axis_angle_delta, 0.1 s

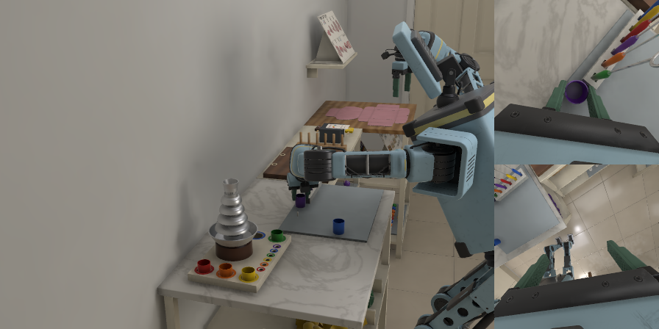R 387 -302 1196, 0 1 -100, 0 -100 -1, 110. L 606 114 850, 33 -36 -87, -72 -69 1, 39. Base. Camera -383 1779 1676, 56 -76 -34, -81 -58 -4

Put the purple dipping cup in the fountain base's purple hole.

left position: 0.0 0.1 0.7; gripper: 3.4
